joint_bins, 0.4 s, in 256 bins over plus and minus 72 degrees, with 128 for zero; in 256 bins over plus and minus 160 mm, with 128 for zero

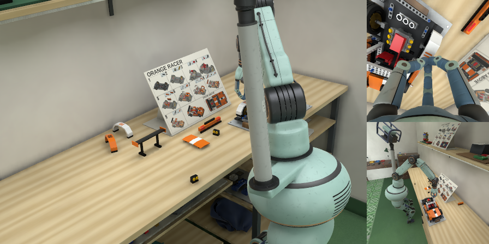R joints 42 35 93 7 46 -47, 380 -362 110, -1 0 -100, 100 0 -1, 0, tips 0 -6 145, 6 4 145, -6 4 146. Torso joints 260. Base. Camera -700 1140 928, 63 -63 -45, -73 -68 -5

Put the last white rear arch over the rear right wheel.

128 126 127 128 131 128 17 128 122 130 135 132 131 121 132 131 128 128 128 128
